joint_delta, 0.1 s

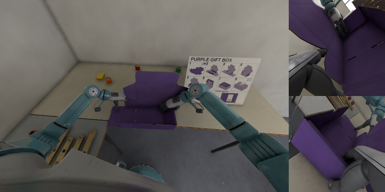R joints 58 17 -58 74 74 -73 -67, 513 -42 803, 16 -4 -99, -25 96 -8, 45, tips 16 34 122, 21 93 126, 4 96 125. L joints 12 36 -4 103 73 -65 -48, 462 254 804, 13 -18 -97, -57 79 -22, 96, tips 23 15 121, 27 -143 97, 4 -154 102. Torso joints 285. Base. Head 17 50. Camera 149 22 1335, 61 19 -77, 30 -96 0

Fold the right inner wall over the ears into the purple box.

R502499504489509496490493t500503500i500492500m500499500 L488491506480525515452500t498496502i502500500m500501501 B500500500
